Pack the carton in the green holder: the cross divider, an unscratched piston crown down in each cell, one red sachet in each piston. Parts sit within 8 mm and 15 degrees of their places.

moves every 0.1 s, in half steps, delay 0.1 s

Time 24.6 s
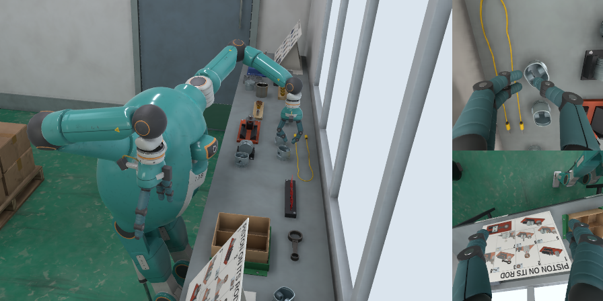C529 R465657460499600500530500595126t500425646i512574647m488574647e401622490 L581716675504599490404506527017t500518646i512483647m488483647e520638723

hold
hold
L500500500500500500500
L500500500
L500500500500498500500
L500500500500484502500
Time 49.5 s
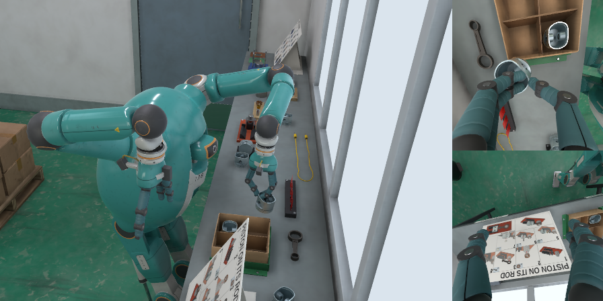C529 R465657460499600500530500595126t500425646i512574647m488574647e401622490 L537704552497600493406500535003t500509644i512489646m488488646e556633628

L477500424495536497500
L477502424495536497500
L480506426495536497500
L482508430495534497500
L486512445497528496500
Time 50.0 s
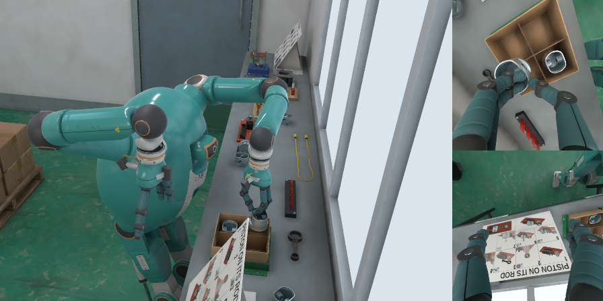C529 R465657460499600500530500595126t500425646i512574647m488574647e401622490 L531705531497600491424504564003t500509644i512489646m488488646e549638610

L489514463498520498500t500478488i500522488
L494508483498510498500
hold
hold
hold
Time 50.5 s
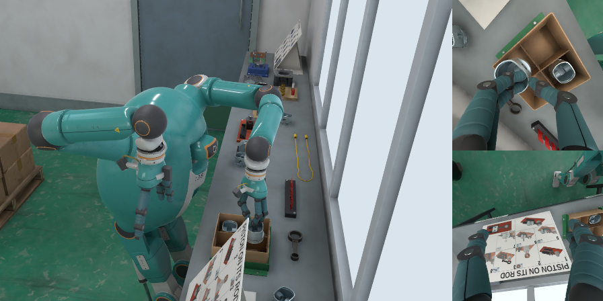C529 R465657460499600500530500595126t500425646i512574647m488574647e401622490 L529707523497599490435506576003t500509645i512489646m488488646e544642602

L506522499500502500500
L510546497500504500500
L506562499
L502564500498502500500
L502554500498502500500e501524496
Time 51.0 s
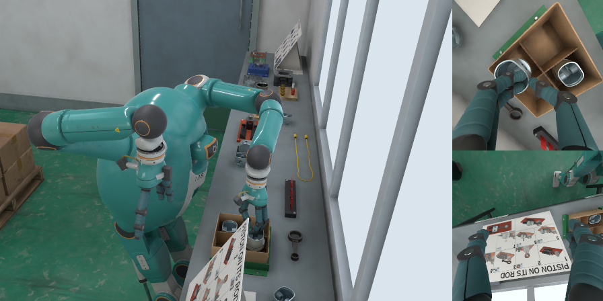C529 R465657460499600500530500595126t500425646i512574647m488574647e401622490 L530716522497599490436506577003t500509645i512489646m488488646e544647602

L500542500500502500500
L500530500
L500522500
hold
L500502502
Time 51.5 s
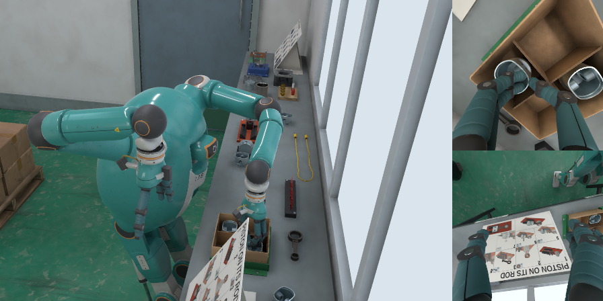C529 R465657460499600500530500595126t500425646i512574647m488574647e401622490 L530727522497599489437506577003t500509645i512489646m488488646e544652601

hold
hold
L500502500t500489495i500512495m500510496
Lt500501500i500501500m500501500
Lt500501500i500499500m500499500
Lt500502500i500498500m500497500
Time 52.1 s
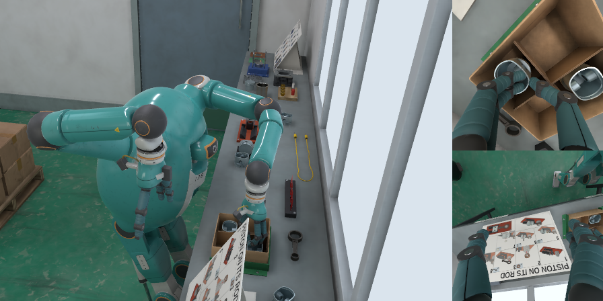C529 R465657460499600500530500595126t500425646i512574647m488574647e401622490 L530727522497599489437506577005t500510645i512488646m488487647e544653601

Lt500502500i500498500
Lt500502500
hold
Lt500503500i500500499m500500499
L498494502i500500499
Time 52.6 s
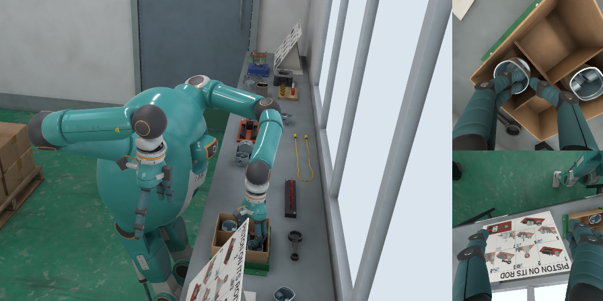C529 R465657460499600500530500595126t500425646i512574647m488574647e401622490 L530727522497599490437506577009t500511644i512486646m488484647e544653601

L500482502
L503462506500496500500
L504440516500490502500t500502501i500500501m500501501
L509436539500482502500
L518448572503474504500t500502501
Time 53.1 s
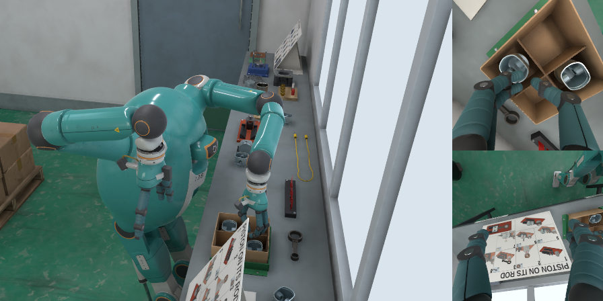C529 R465657460499600500530500595126t500425646i512574647m488574647e401622490 L531718525497599490433506574012t500514645i512486646m488485646e546648603

L523470596503468506500
L527486605503464506500i500499500
L525498610505464505500e537474596
L525500608505466505500
L525500608505466503500
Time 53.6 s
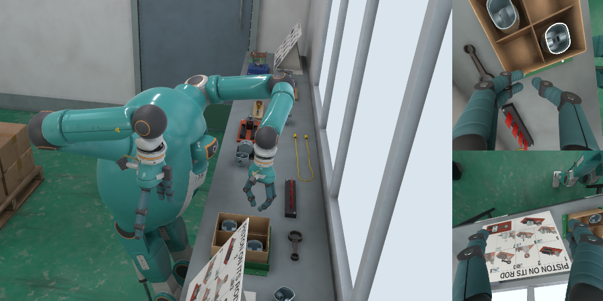C529 R465657460499600500530500595126t500425646i512574647m488574647e401622490 L537712552496600491413501550013t500516645i512485646m488485647e557638626

L525500608505464503500
L525502608505464505500
L525500608505466505500e502486603
L525500608505466503500e494486604
L525500606505466503500e486490605
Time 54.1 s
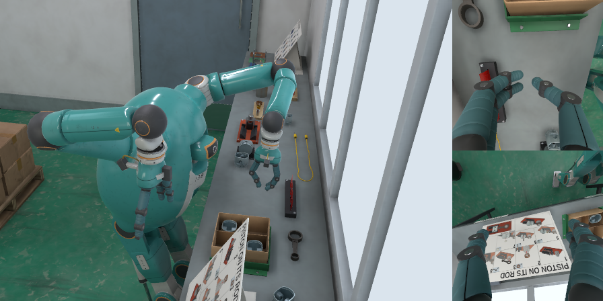C529 R465657460499600500530500595126t500425646i512574647m488574647e401622490 L545712581495600492402497519013t500516645i512485646m488485647e561635654

L525500606505466503500e480494604
L525500608505464503500e472498603
L525502608505464503500e464500606
L527498605505466503500e455498599
L525500608506466503500e450502594
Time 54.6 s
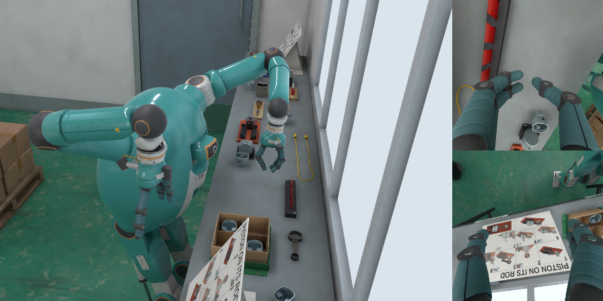C529 R465657460500600500530500595126t500425646i512574647m488574647e401622490 L552712611495600494401494485013t500516645i512485646m488485647e555633684

L525500608506466503500e444502591
L525502606505466503500
L527500605504466501500
L527498607504466501500
L525500608504466501500
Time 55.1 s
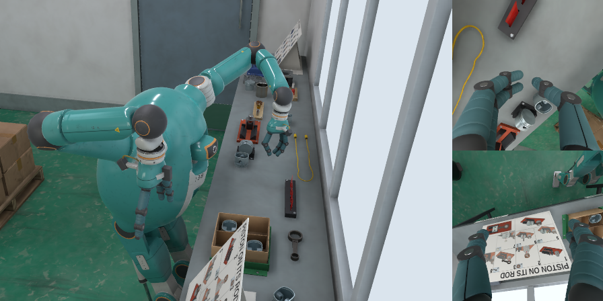C529 R465657460499600500530500595126t500425646i512574647m488574647e401622490 L560712640494600496411492454013t500516645i512485646m488485647e539635709

L525500606506464501500
L527500605506464501500
L527500605506466503500
L527500607505466503500
L527500607506466501500
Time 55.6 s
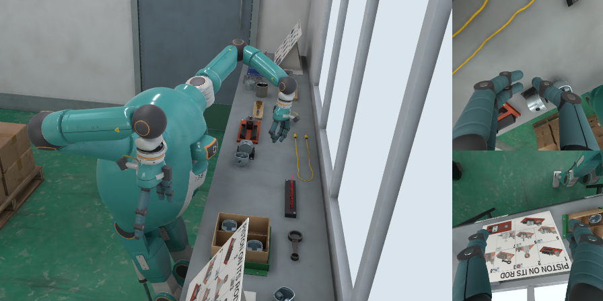C529 R465657460499600500530500595126t500425646i512574647m488574647e401622490 L567712670492600498432493427013t500516645i512485646m488485647e521637723

L525500608506466499500
L525500606506466501500
L525500606506464501500
L527502605506464501500
L527500607506466499500
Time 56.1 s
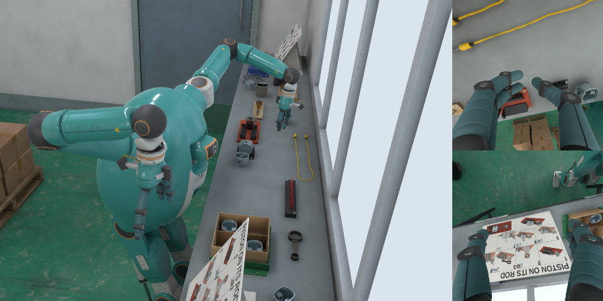C529 R465657460499600500530500595126t500425646i512574647m488574647e401622490 L574712699492600499460496409013t500516645i512485646m488485647e512638727

L527500607506466499500
L525500608506466501500
L525500606506466501500
L527500605506466499500
L527500607506464499500
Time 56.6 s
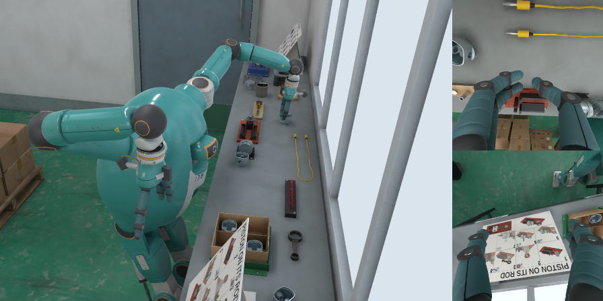C529 R465657460499600500530500595126t500425646i512574647m488574647e401622490 L581712728491600501491500400013t500516645i512485646m488485647e513639727

L527502607506464499500e548508479
L524508604508468499500
L526510597508470499500
L519518578506474501500
L513520551504482499500
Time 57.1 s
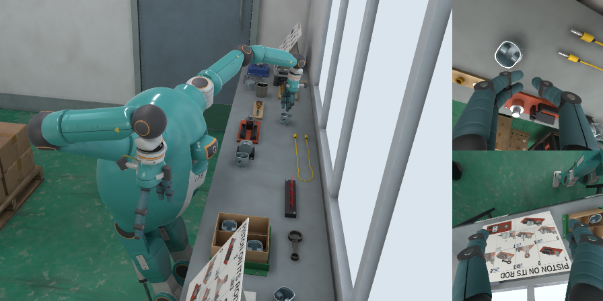C529 R465657460499600500530500595126t500425646i512574647m488574647e401622490 L588714756490599502522504403013t500516645i512485646m488485647e527642721

L506516527504490497500
L502508512
L500500502502498500500
L502500500
hold
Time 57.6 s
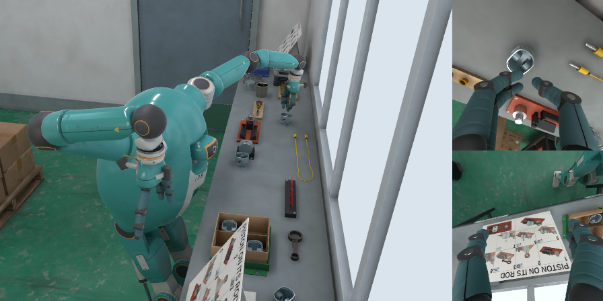C529 R464657460499600500530500595126t500425646i512574647m488574647e401622490 L590717761490599503529506404013t500516645i512485646m488485647e533648718

hold
L508512501500502500500t500502500i500499500m500498500
L516526500
L522538499500504502500
L520540499
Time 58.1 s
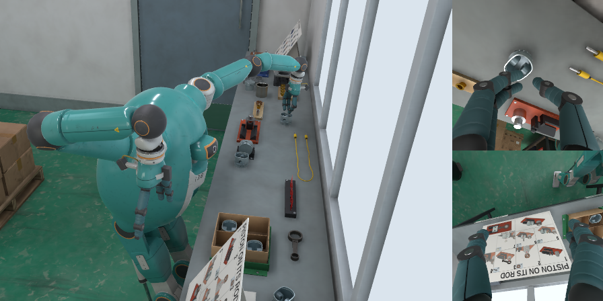C529 R464657460499600500530500595126t500425646i512574647m488574647e401622490 L592721761490599504528506404016t500517646i512484646m488484647e537652716

L512536498500504500500
L504526499
L500518500
L500516500
hold
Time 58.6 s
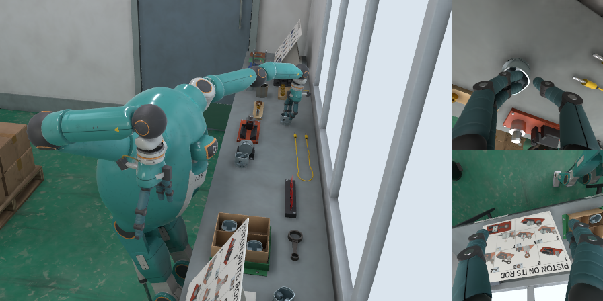C529 R464657460499600500530500595126t500425646i512574647m488574647e401622490 L594729760490599504526506404017t500518646i512484646m488483647e542662712

hold
hold
Lt500496500i500504500m500503500
Lt500495500i500505500m500504500
Lt500495500i500505500
Lt500495500i500499500m500504501
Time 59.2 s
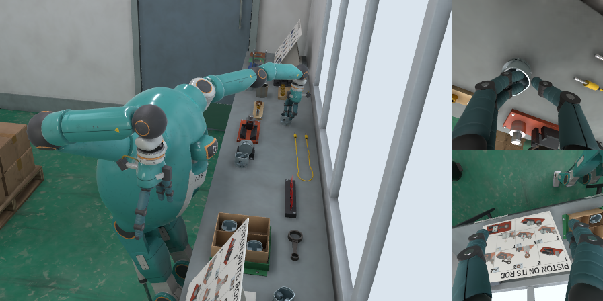C529 R465657460499600500530500595126t500425646i512574647m488574647e401622490 L594729761490599504526507404010t500514646i512487647m488486646e542662711

Lt500499500i500499500m500504501
Lt500499499i500502499m500499500
Lt500489495i500511496m500505497
L500504500t500480490i500518493m500512494
Lt500475486i500521491m500518492
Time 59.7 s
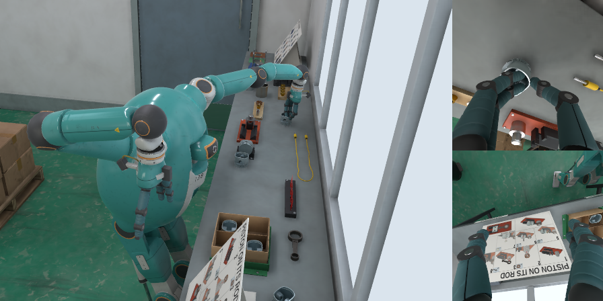C529 R465657460499600500530500595126t500425646i512574647m488574647e401622490 L594729760490599504526506404005t500511645i512488646m488489645e542663711

Li500519491
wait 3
L500498500
L500480500
L500456500
L500426500500504500500
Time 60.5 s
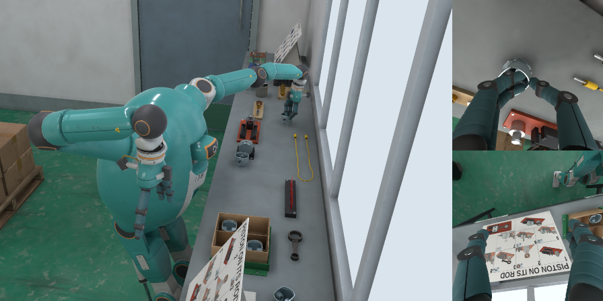C529 R465657460499600500530500595126t500425646i512574647m488574647e401622490 L594728760490599504526506404003t500510644i512490646m488489646e542661712

L497408494498508500500
L493426481498510500500
L489454467500510500500m500519491
L489468461500508500500
L488472457500508500500
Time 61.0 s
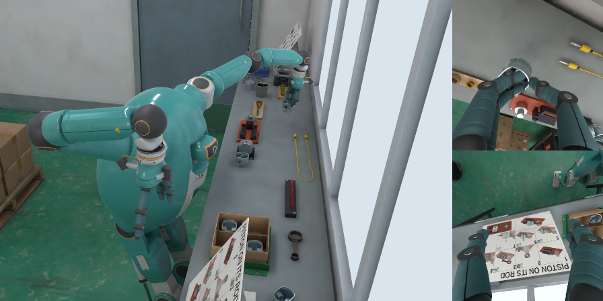C529 R465657460499600500530500595126t500425646i512574647m488574647e401622490 L593709756490599504519506402003t500510644i512490646m488489646e534645716

L483480438498510500500
L479488418498512500500
L475494405500514500500
L474500397498516500500
L473500393498516500500
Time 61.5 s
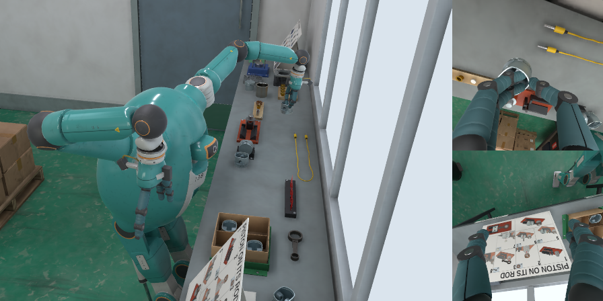C529 R465657460499600500530500595126t500425646i512574647m488574647e401622490 L588704738491599505509506401003t500510644i512490646m488489646e519638724

L471500393498516500500
L471500393498516500500
L471500393498514500500
L473500393498514500500
L473500395498516500500
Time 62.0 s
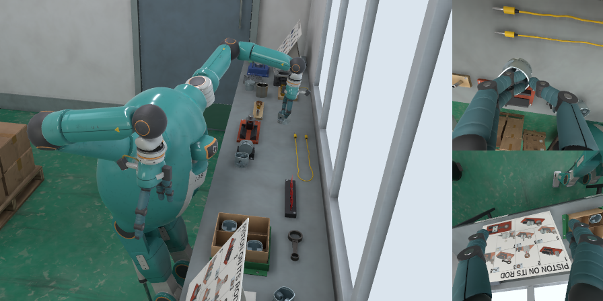C529 R465657460499600500530500595126t500425646i512574647m488574647e401622490 L580704709493600506494505400003t500510644i512490646m488489646e512638727

L473500395498516500500
L471500395498516500500
L471500395500516500500
L471500395500516502500e541484474
L474500397498514502500e546478467
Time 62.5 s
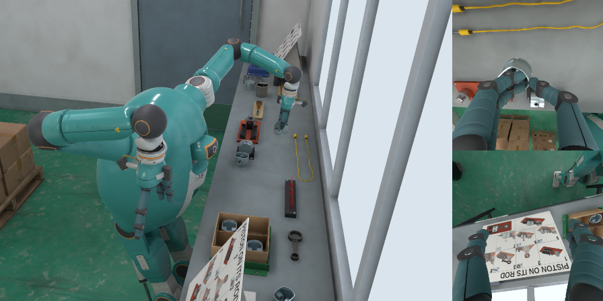C529 R465657460499600500530500595126t500425646i512574647m488574647e401622490 L572704680494600507479505402003t500510644i512490646m488489646e518637724

L474496397498514500500t500478488m500519490
L472500397500516500500
L473498395500516500500
L473500395500516500500
L473500395498514500500
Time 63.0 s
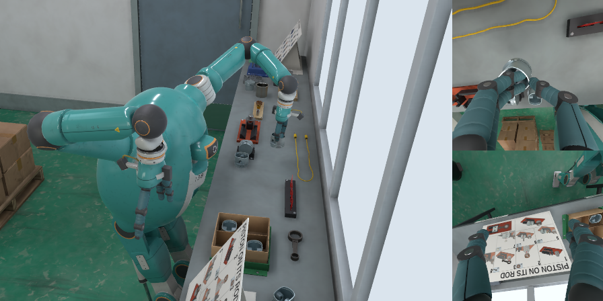C529 R465657460499600500530500595126t500425646i512574647m488574647e401622490 L564704652495600508465506406003t500510644i512490646m488489645e533631712

L472500397498514500500e558478423
L472500397500516500500e555474414
L473498395500516500500
L473498395500516500500
L474498397500516500500
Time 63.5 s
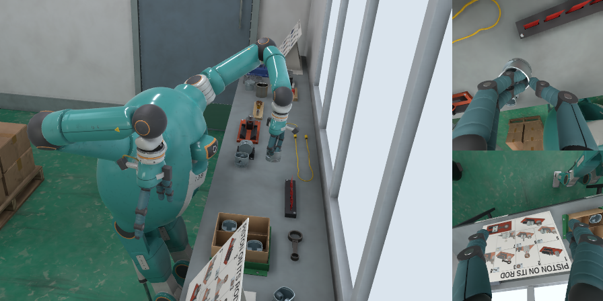C529 R465657460499600500530500595126t500425646i512574647m488574647e401622490 L556705623496600508452506412003t500510644i512490646m488489645e549626690

L474500397498514500500e530488395
L473500395498514500500
L473498395500516500500
L473500395500516500500
L474500397500516500500
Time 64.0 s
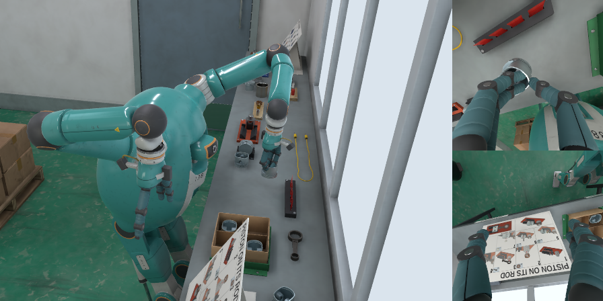C529 R465657460499600500530500595126t500425646i512574647m488574647e401622490 L548704594497600509440506420003t500510644i512490646m488489645e557624660

L474500397500516500500e493504394
L471498395500514500500e485504395
L471498395498514498500e480510398
L473500395500516500500e474516401
L473498395500516500500
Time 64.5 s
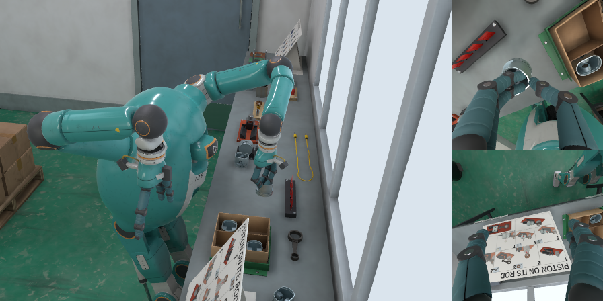C529 R465657460499600500530500595126t500425646i512574647m488574647e401622490 L540705566498599510429506430003t500510644i512490646m488489645e555626631

L471502395500516500500
L474506403500514498500
L477508410498514498500
L482510432498510500500
L490514455500506500500
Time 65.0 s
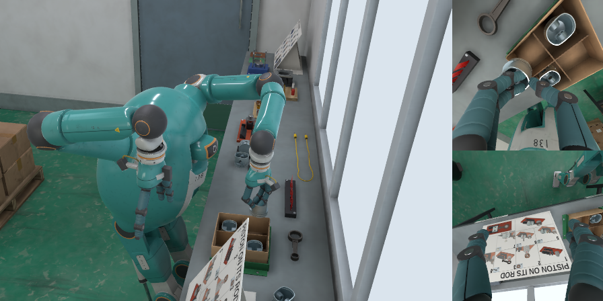C529 R465657460499600500530500595126t500425646i512574647m488574647e401622490 L533706538500599511419506441003t500510644i512490646m488489645e543633605

L495510476
L499504492
hold
hold
L499522504500502500500
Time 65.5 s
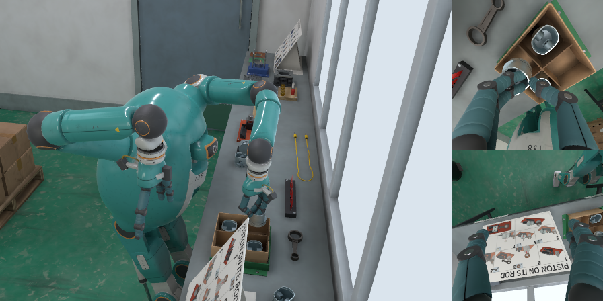C529 R465657460499600500530500595126t500425646i512574647m488574647e401622490 L531708532500599511418506443003t500510644i512490646m488489645e539637599

L495544509500504500500
L495560507500504500500
L498564502
L500556500500502498500
L502540500
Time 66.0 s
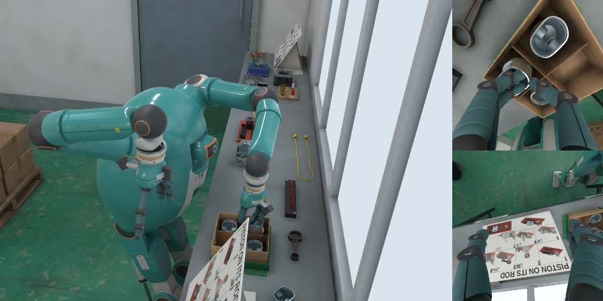C529 R465657460499600500530500595126t500425646i512574647m488574647e401622490 L530721533500599511417506445003t500510644i512490646m488490645e541643599

L500528500
L500522500
L500510500
hold
hold
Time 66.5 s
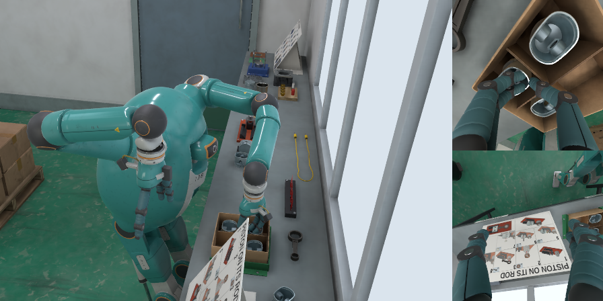C529 R465657460499600500530500595126t500425646i512574647m488574647e400622490 L530727533501599511416506446003t500510644i512490646m488490645e541647598

L500500500t500489495i500510496m500510495
Lt500499500i500501500m500501500
Lt500501500i500499500m500499500
Lt500502500i500498500m500498500
hold
hold
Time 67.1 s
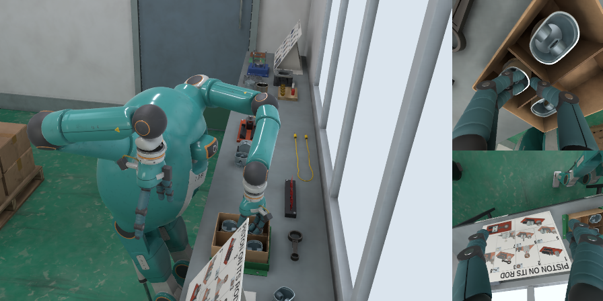C529 R465657460499600500530500595126t500425646i512574647m488574647e401622490 L531727533501599511416506446008t500512645i512487647m488487646e541647598

hold
Li500500499
L500494500t500501499
L500484500
L501466504500498500500e501472506
L502446512500494500500t500502501i500499501e504458518
